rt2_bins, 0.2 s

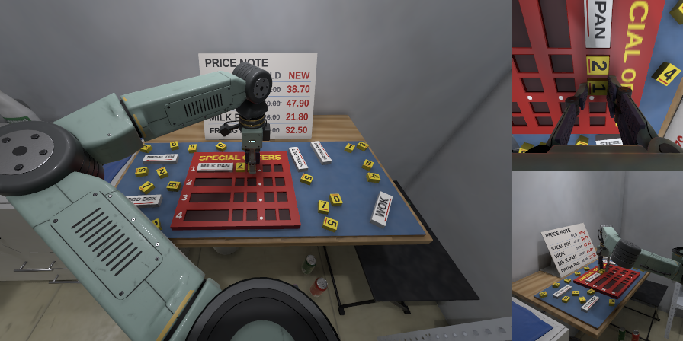R 661 49 49, 1 0 -100, 100 9 1, 31. Base. Head 4 46. Camera 236 6 459, 69 5 -72, 8 -100 0

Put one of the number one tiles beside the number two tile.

0 128 128 128 128 128 127 255 128 128 128 128 128
